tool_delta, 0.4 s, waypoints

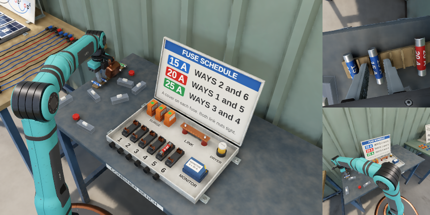R -313 1012 1252, 0 100 0, 59 0 81, 26. Camera 1032, -1 70 71, 100 1 0

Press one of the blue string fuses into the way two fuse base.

R500500500500499499474
